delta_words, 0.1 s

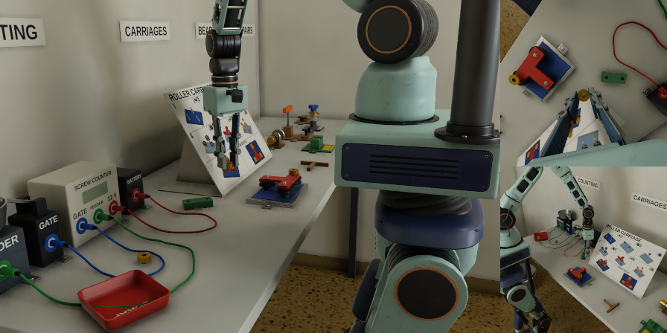R -63 301 1118, 0 100 0, -79 0 -61, 24. Base. Camera 1206, -1 28 96, 100 3 0

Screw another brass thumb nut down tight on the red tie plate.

R right 14 down 9 away 12 tipaway 1 ccw 4 close 11
